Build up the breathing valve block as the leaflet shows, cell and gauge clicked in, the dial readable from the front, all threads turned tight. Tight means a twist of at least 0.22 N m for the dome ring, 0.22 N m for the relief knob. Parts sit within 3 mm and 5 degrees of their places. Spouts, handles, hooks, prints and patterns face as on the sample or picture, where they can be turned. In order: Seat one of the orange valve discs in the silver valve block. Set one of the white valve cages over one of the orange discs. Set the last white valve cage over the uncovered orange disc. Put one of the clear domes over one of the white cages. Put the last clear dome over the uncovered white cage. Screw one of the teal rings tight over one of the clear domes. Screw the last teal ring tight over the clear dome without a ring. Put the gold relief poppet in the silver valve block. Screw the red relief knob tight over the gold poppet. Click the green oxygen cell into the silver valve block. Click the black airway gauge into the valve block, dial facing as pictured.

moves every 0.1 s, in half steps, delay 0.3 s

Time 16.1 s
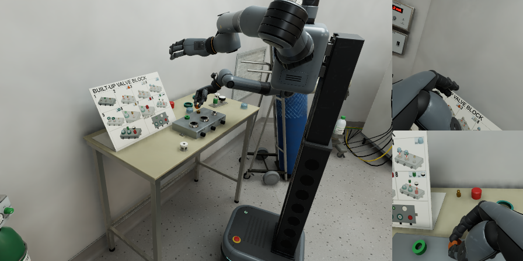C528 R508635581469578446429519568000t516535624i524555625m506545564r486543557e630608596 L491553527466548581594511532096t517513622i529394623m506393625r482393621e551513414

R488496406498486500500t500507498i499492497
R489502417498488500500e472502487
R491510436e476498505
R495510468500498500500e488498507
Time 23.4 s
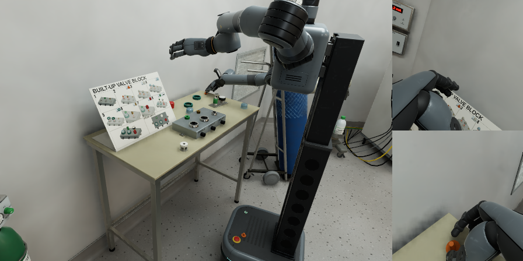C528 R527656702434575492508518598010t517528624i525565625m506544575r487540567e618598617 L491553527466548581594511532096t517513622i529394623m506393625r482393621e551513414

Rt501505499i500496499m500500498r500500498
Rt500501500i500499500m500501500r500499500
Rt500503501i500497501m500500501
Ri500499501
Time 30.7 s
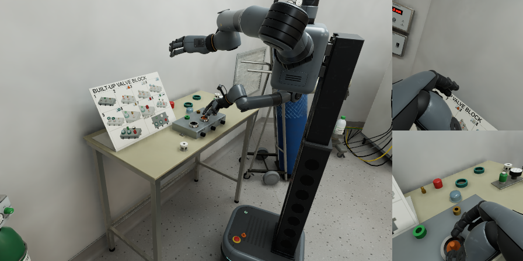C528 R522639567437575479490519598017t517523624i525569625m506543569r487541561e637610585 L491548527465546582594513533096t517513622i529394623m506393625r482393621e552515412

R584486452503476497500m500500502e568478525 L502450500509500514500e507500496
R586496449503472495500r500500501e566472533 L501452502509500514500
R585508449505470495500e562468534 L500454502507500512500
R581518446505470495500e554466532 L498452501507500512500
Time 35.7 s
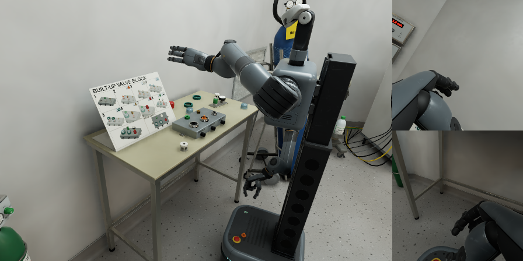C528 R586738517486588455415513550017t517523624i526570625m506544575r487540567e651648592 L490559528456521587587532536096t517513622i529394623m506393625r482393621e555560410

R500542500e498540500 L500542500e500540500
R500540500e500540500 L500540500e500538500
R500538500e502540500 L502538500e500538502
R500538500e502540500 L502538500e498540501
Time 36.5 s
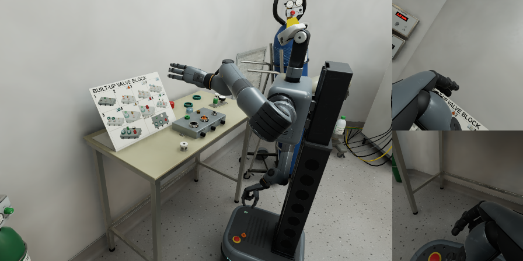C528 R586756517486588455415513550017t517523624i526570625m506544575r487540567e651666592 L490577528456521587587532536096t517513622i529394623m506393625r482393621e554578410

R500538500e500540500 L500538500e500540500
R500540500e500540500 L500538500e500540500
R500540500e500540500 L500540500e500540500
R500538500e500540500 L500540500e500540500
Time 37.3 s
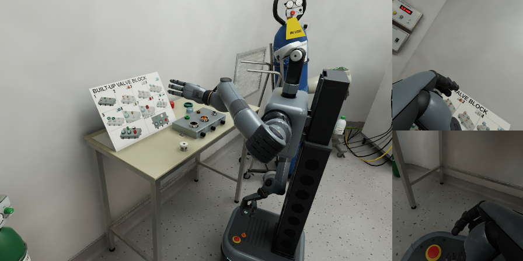C528 R586773517486588455415513550017t517523624i526570625m506544575r487540567e651684592 L490594528456521587587532536096t517513622i529394623m506393625r482393621e554596410

R500540500e500540500 L500540500e500540500
R500540500e500540500 L500540500e500540500
R500540500e500540500 L500538500e500540500
R500536500e501540502 L500536500e500540500
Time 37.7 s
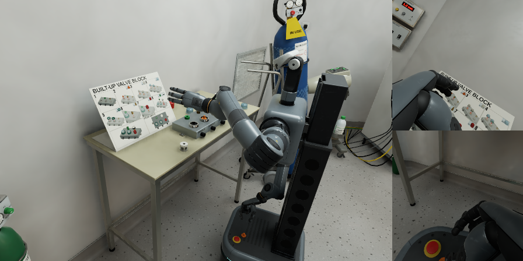C528 R586782517486588455415513550017t517523624i526570625m506544575r487540567e651693592 L490603528456521587587532536096t517513622i529394623m506393625r482393621e554605410

R500530500e505538505 L500530500e500540500
R500524500e505532503 L500524500e500532500
R500518500e502520500 L500516500e500520500
R500510500e500510500 L500510500e498510500
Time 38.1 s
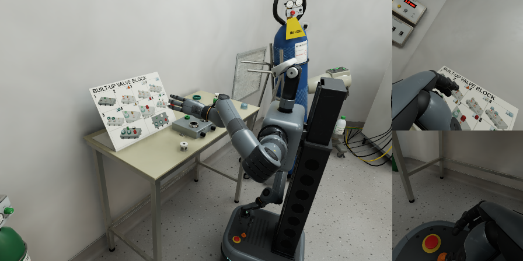C528 R586790517486588455415513550017t517523624i526570625m506544575r487540567e651699593 L490611528456521587587532536096t517513622i529394623m506393625r482393621e555611410

R500506500e500504500 L500506500
hold
hold
hold
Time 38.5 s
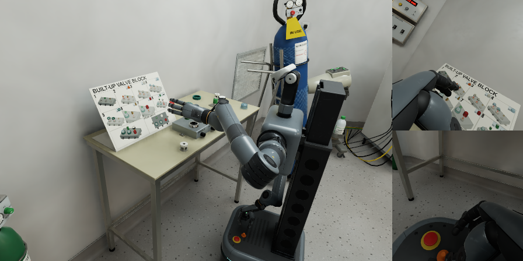C528 R586794517486588455415513550017t517523624i526570625m506544575r487540567e652704593 L490614528456521587588532536096t517513622i529394623m506393625r482393621e554617410

R500508498t500505500i499494500
R499518494
R499528487t500502500i500498500
R499536485t500506499i499495499m500500499r500500499
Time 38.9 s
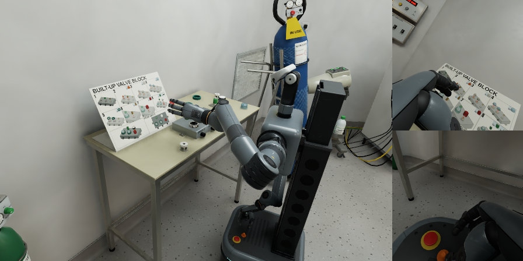C528 R586795517486588455415513550016t517524624i525569625m506544575r487540567e652705593 L490615528456521587588532536096t517513622i529394623m506393625r482393621e554617410

R499538485502500500500t500502500i500499500m500501500r500500501
R499536487t500503499i499496499m500500499r500500499
R498526489t500499500i500501500m500500501r500500501
R499516494
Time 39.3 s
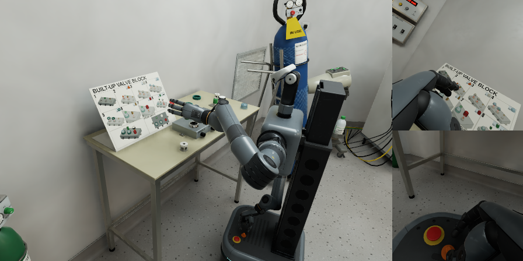C528 R586802514486588455415512551007t517530623i525563625m506544574r487540566e648707587 L490615528456521587588532536096t517513622i529394623m506393625r482393621e554617410

R500508498
hold
hold
Rt500502500i500498500
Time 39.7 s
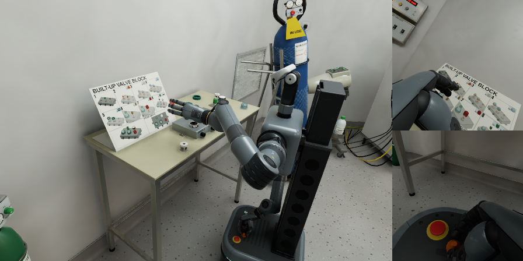C528 R586806512486588456415512550008t517529623i525563625m506544575r487540567e646708584 L490615528456521587588532536096t517513622i529394623m506393625r482393621e554617410

Rt500504500i500496500
hold
Rt500504500i500496500
Rt500503500i500496500
Rt500503500i500496500
Rt500503500i500495500
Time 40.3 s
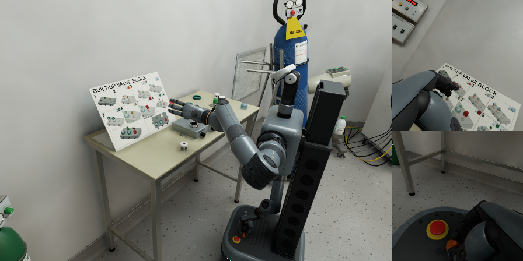C528 R586806512486588455415512550003t517533623i525560625m506544575r487540567e646708584 L490615528456521587588532536096t517513622i529394623m506393625r482393621e554617410

Ri500497499m500500499r500500499
Rt501506498i500494497m500500497r500500497
Rt501509497i499492496
Rm500500497r500500497
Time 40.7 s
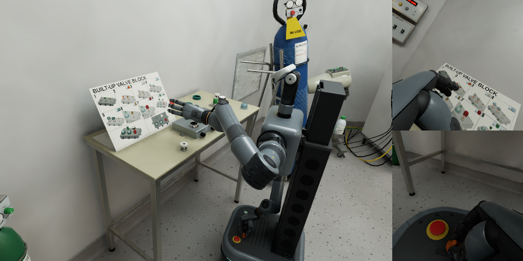C528 R586806512486588455415512550000t517534624i524557625m506544575r487540567e646708584 L490615528456521587588532536096t517513622i529394623m506393625r482393621e554617410

Rt501509497i499491497m500500497r500500497
Rt502509498m500500497r500500497
Rm500500497r500500497
hold
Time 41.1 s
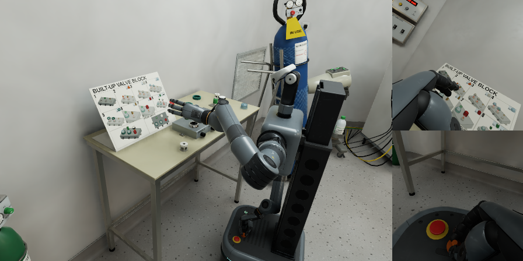C528 R586806512486588456415512550000t516536623i524556624m506544572r487540564e646708584 L490615528456521587588532536096t517513622i529394623m506393625r482393621e554617410

Rt503508498m500500497r500500497
R500496500 L502496500
R500490500e497492503 L502490500e500490500
R500484500m500500497r500501498e496482501 L500484500e500480500
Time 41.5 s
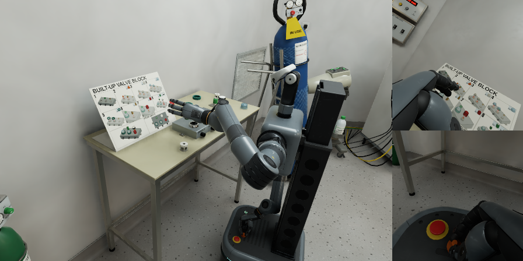C528 R586806512486588455415512550000t515536623i524556625m506544568r487540560e646708584 L490615528456521587588532536096t517513622i529394623m506393625r482393621e554617410

R500480500e496476499 L500478500e500474500
R500474500e498472500 L500472500e500470500
R500466500t503508497m500501499r500501499e500466500 L500466500e498466500
R500460500e501460502 L500460500e498462500
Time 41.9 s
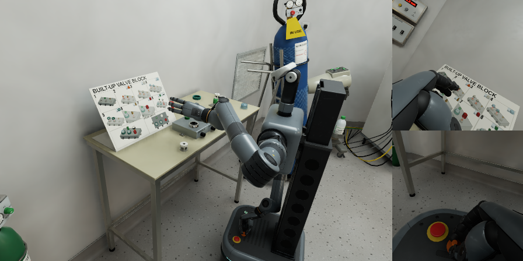C528 R586802512486588455414512550000t516536623i524556625m506544565r487541557e645705585 L490611528456521587587532536096t517513622i529394623m506393625r482393621e555613410

R500454500e503458503 L500454500e500460500
R500450500e507456506 L500450500e500458500
R500454500e505458503 L500452500e500458500
R500460500e502460500 L500460500e500460500
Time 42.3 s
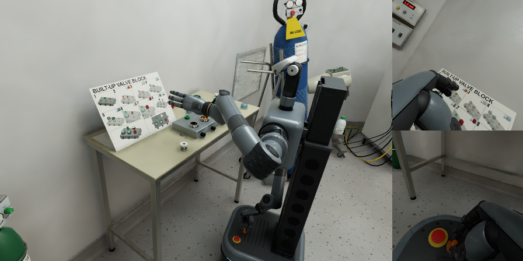C528 R586793512486588455414512550000t516536623i524556625m506545564r487542556e646696585 L490603528456521587588532536096t517513622i529394623m506393625r482393621e555605410

R500462500e500460500 L500464500e498460500
R500458500e500458502 L500460500e498460500
R500458500e500458502 L500456500e500458500
R500462500e500460500 L502460500e500458500
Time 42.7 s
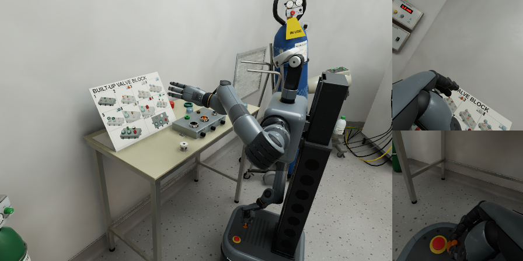C528 R586784512486588456415512550000t516536623i524556625m506545564r487542556e646687585 L490593528456521587587532536096t517513622i529394623m506393625r482393621e555596410

R500462500e500460500 L502462500e500460500
R500462500e500460500 L500462500e498460500
R502458500e501458502 L498458500e498460500
R500460500e500458500 L500460500e500458500
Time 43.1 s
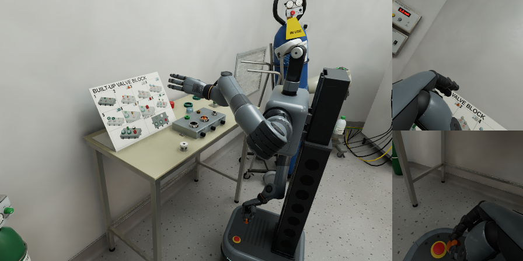C528 R586776512486588455414512550000t516536623i524556625m506545564r487542556e646681585 L490585528456521587588532536096t517513622i529394623m506393625r482393621e555589410

R500458500e500458500 L502458500e500458500
R500458500e500458500 L502460500e500458500
R500458500e501458502 L500456500e500458500
R500460500e500460500 L500458500e500460502
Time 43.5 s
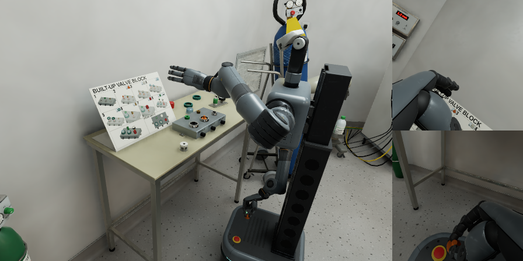C528 R586767512486589456414512550000t516536623i524556625m506545564r487542556e646672585 L490576528456521587588532536096t517513622i529394623m506393625r482393621e555580410

R500460500e500460500 L500460500e498460500
R500460500t504509498r500501500e500460500 L500462500e500460500
R500460500e500460500 L500460500e500460500
R500462500e500460500 L500460500e500460500
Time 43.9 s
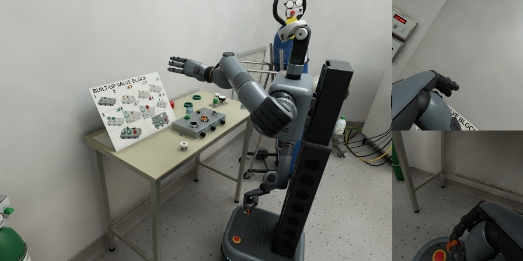C528 R586757512486588456415512550000t516536623i524556625m506545564r487542556e646660585 L490566528456521587588532536096t517513622i529394623m506393625r482393621e555569410

R500462500e498460500 L500462500e500460500
R500458500e500460502 L500460500e498458501
R500458500e500458502 L500458500e498458501
R500458500e502458500 L500456500e500458500
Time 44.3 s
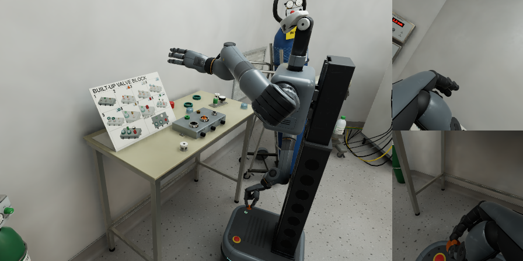C528 R586749512486588456414512550000t517535623i524556625m506545564r486543556e646654585 L490558528456521587587532536096t517513622i529394623m506393625r482393621e555562410

R500460500e500460500 L500460500e500458500
R500460500e500460500 L500460500e500460500
R500462500e500460500 L500462500e498460500
R500460500e500460500 L500460500e498460500
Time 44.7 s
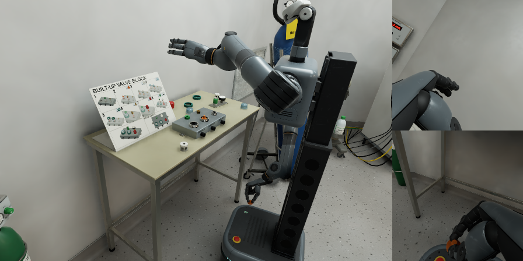C528 R586739512486588455414512550000t517535623i524556625m506545564r486543556e646642585 L490548528456521587587532536096t517513622i529394623m506393625r482393621e555551410

R500460500e500460500 L500460500e500458500
R500460500e500460500 L500460500e500458500
R500458500e502460500 L502458500e498460501
R500460500e500460500 L502460500e498460500
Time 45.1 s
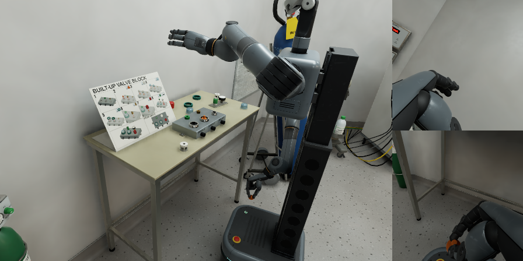C528 R586731512486588455415512550000t517535623i524556625m506545564r486543556e646636585 L490540528456521587588532536096t517513622i529394623m506393625r482393621e555545410

R500460500e500458502 L500460500e500458500
R500460500e500458500 L500460500e500458500
R500458500e502458500 L500458500e498458501
R500458500e500458500 L500458500e498458500
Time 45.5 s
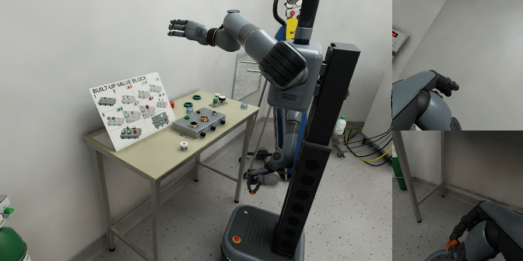C528 R586722512486589456415512550000t517535623i524556625m506545564r486543556e646627585 L490531528456521587588532536096t517513622i529394623m506393625r482393621e555536410

R500460500e498458500 L500460500e500458500
R500464500e496460499 L500464500e500458500
R500470500e495462497 L500468500e500460500
R500476500e497470497 L500474500e498468500
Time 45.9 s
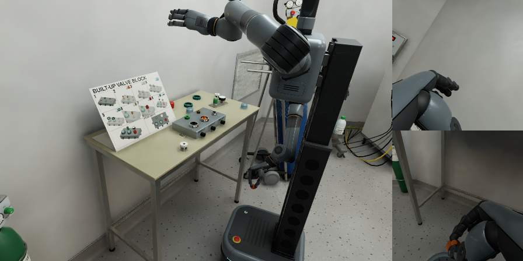C528 R586713512486588456415512550000t517535623i524556625m506545564r486543556e646618585 L490522528456521587587532536096t517513622i529394623m506393625r482393621e554526410

R500482500e498480500 L500482500e498480500
R500488500e500490502 L500490500e500488500
R500494500 Le500496500
L500498502
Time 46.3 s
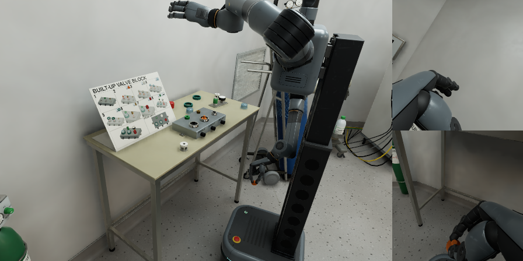C528 R586707512486588456414512550000t517535623i524556625m506545564r486543556e645610584 L490516528456521587588532536096t517513622i529394623m506393625r482393621e555518410

hold
L500498500
hold
R498496500
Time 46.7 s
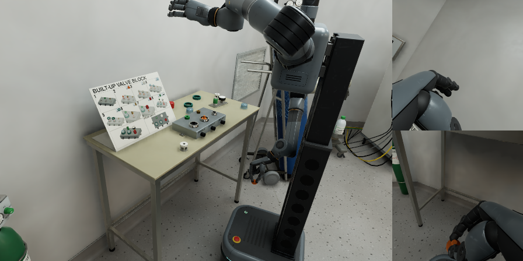C528 R586706512486589456414512550000t517535623i524556625m506545564r486543556e645608585 L490515528456521587587532536096t517513622i529394623m506393625r482393621e554517410

R493488502
R486476507
R476454513
R465432516
R456418518500502500500
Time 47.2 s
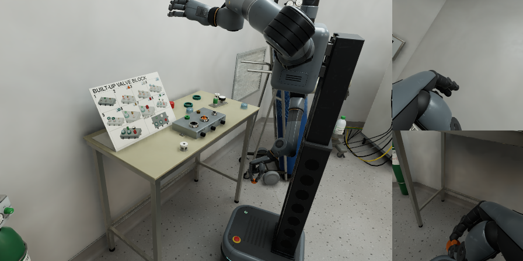C528 R584703512486588455415512550000t517535623i524556625m506545564r486543556e646608586 L490515528456521587588532536096t517513622i529394623m506393625r482393621e554517410

R452412521500504500500e514490526
R450410521500504500500e506492524
R450410521502506500500e504494517
R452410519501506502500e501496513
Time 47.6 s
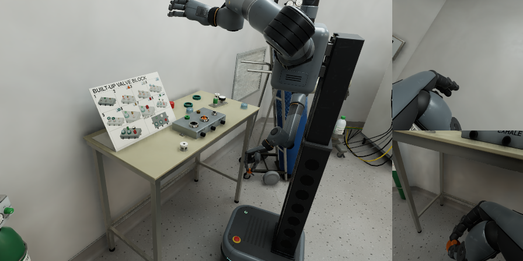C528 R575686517486588455415513552000t517535623i524556625m506545564r486543556e651605592 L490515528456521587587532536096t517513622i529394623m506393625r482393621e554517410

R452410519500506502500e498498510
R452410521500506500500e493502504
R452410521502506500500e488504499
R450412521501506502500e483508496
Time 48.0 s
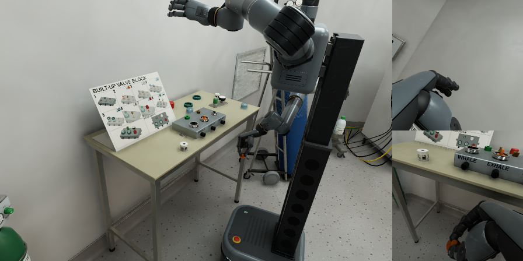C528 R564666521484588456417512555000t517535623i524556625m506545564r486543556e651604596 L490515528456521587588532536096t517513622i529394623m506393625r482393621e554517410

R448412520500506502500e477510492
R445414524500506500500t501509497e468512488
R442418525502506500500e461514484
R440432527502506500500e454514485
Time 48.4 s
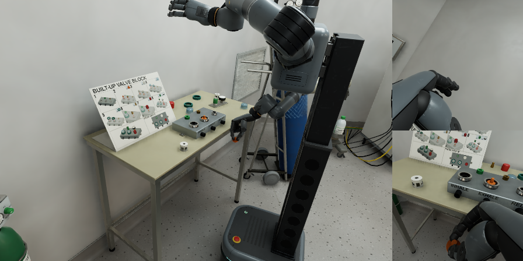C528 R553647526481588457420511559000t517535623i524556625m506545564r486543556e647606595 L490515528456521587588532536096t517513622i529394623m506393625r482393621e554517410

R438448528500506500500e451512488
R428470534500506502500e446510493
R418490540501506502500e443508496
R412498542502506500500e439506497
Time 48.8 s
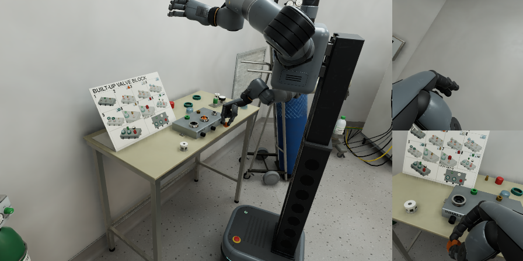C528 R542633531480589459422511562000t516536623i524556625m506545564r486543556e641608593 L490515528456521587587532536096t517513622i529394623m506393625r482393621e554517410

R409500546500506500500t503509498e436502501
R409502546500506502500e437498503
R415508543e443496505
R436524534e460496505
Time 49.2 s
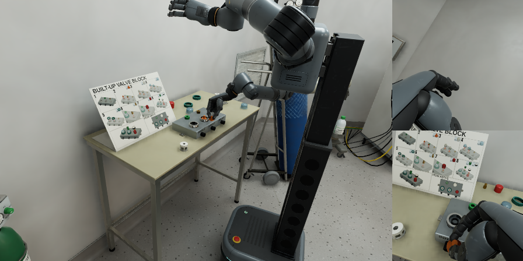C528 R521630541478589460425511565000t516536623i524556625m506545564r486543556e624610592 L490515528456521587587532536096t517513622i529394623m506393625r482393621e554517410

R457536525e478496505
R477532517e491498504
R489522510e497498503
R497512503502502500500
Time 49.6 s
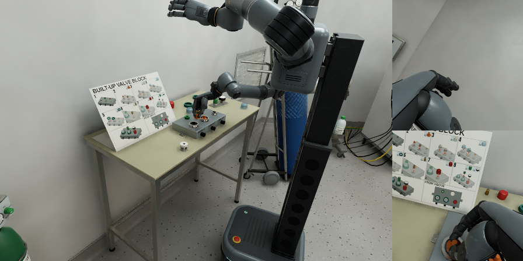C528 R506635548477589460426511566000t516536623i524557625m506545564r486543556e615609592 L489515528456521587588532536096t517513622i529394623m506393625r482393621e554517410

hold
Rt504509497
hold
R500500500498500500500
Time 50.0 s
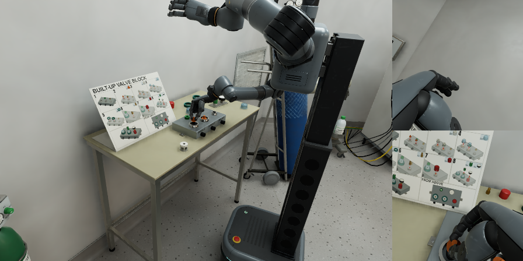C528 R504638549476589461426510567000t516536623i524557625m506545564r486543556e614609593 L490515528456521587587532536096t517513622i529394623m506393625r482393621e554516410

R500506500496500499500
R502514499496500499500
R502520499
R500522500
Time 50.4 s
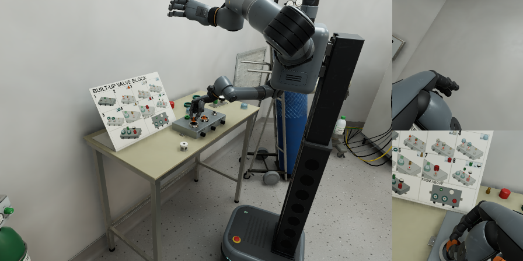C528 R504638549476588460426511567000t517536623i524557625m506545564r486543556e614609593 L490515528456521587588532536096t517513622i529394623m506393625r482393621e554517410

R500516500
R500510500
R500504500
hold
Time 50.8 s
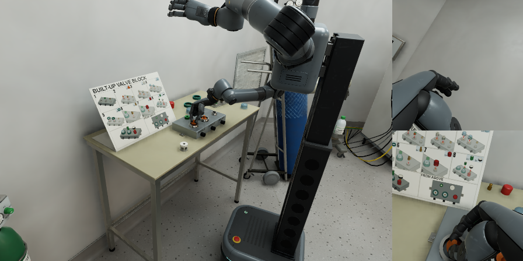C528 R505643549477588459426512567000t517536623i524557625m506545564r486543556e615609592 L490515528456521587588532536096t517513622i529394623m506393625r482393621e554517410

hold
R500500500t502505499i500496499
R500502500t500501500i500499500
Rt500499500i500501500
Rt500498500i500501500
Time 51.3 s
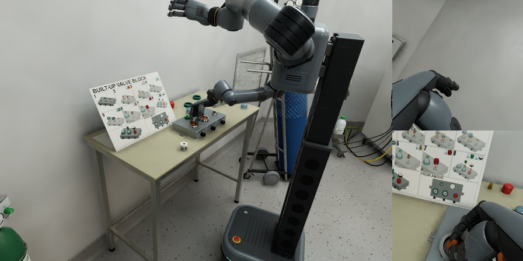C528 R505644549477588459426512567000t517536623i524557625m506545564r486543556e616609592 L490515528456521587588532536096t517513622i529394623m506393625r482393621e554517410

Rt500498500i500502500
R500500502t500497500i500503500
R501488504t500491500i501510500m500499504r500499504
R503474505t501483499i502518499m500500506r500498506
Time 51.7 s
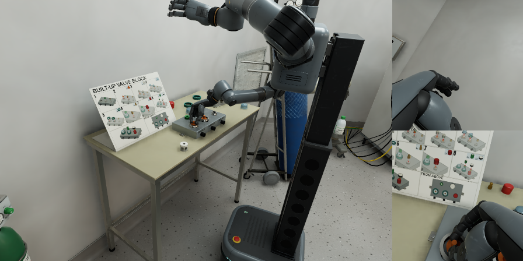C528 R504644549477588459426512567001t516534624i524558625m506545564r486543556e616609592 L490515528456521587587532536096t517513622i529394623m506393625r482393621e554516410

R502462499t501481500i502518500m500500506r500497507
R501462488498498501500t500483500i501516500m500500506r500499506
R489478460493490504500t500490500m500500505e484498498
R477500433488482507500m500499504r500500503e473496500
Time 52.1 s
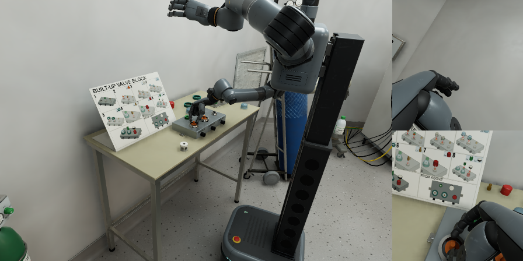C528 R505641549477588459426512567013t517526624i525567625m506544567r487542560e616609592 L490515528456521587588532536096t517513622i529394623m506393625r482393621e554517410

R469516416483476510500e460492511
R467528408481472512500e454488510
R467538408479470511500e448484510
R470544412479472511500e451486498
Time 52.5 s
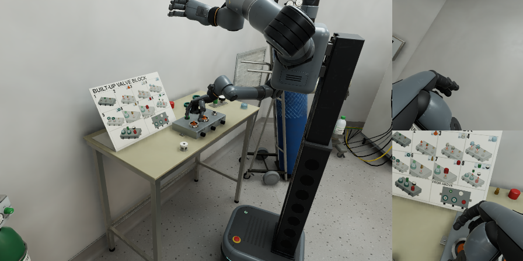C528 R502637538477584451420513559037t517510623i527583625m506544574r487540566e610608593 L490515528456521587587532536096t517513622i529394623m506393625r482393621e554517410

R476548428486478509500
R484546447490486506500
R492534465493492502500
R495522480
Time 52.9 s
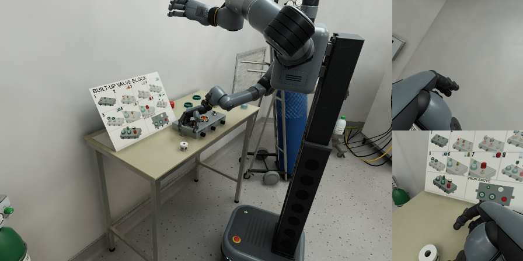C528 R496644520482576437410513541037t517510623i527583625m506543574r487540567e602605593 L490515528456521587587532536096t517513622i529394623m506393625r482393621e554517410

R498510491500500502500
hold
hold
hold
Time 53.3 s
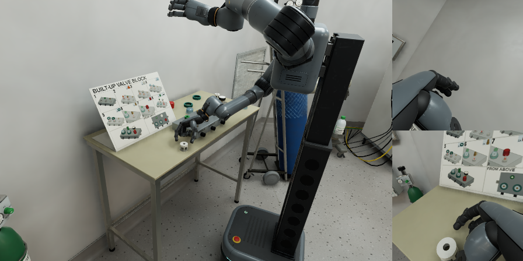C528 R494651511485572432407513533037t517510623i527583625m506543574r487540567e598605587 L490515528456521587587532536096t517513622i529394623m506393625r482393621e554517410

R499506494t500505500i500497500
R497512485t500507500i500495500
R498514483
R499512487i500495500
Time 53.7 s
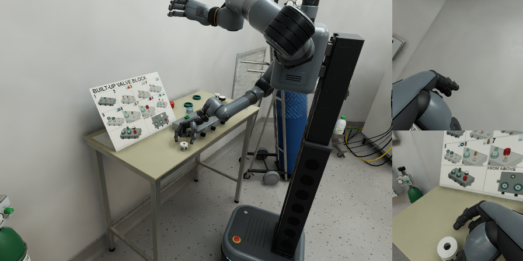C528 R494652511485572432407512534037t517510623i527583625m506543574r487540567e598606586 L490515528456521587588532536096t517513622i529394623m506393625r482393621e554517410

Rt500502500i500495500
R500500498t500502500i500495500
Rt500503500i500495500
Rt500504500i500495500
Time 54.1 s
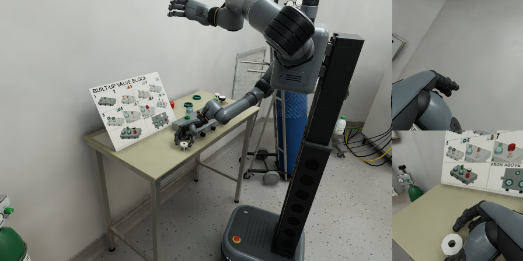C528 R493654508485572432407512534028t517516623i526577625m506543574r487540567e598606583 L490515528456521587588532536096t517513622i529394623m506393625r482393621e554517410

Ri500495500
Rt500504500i500495500
Rt500504500i500498500
Ri500497499
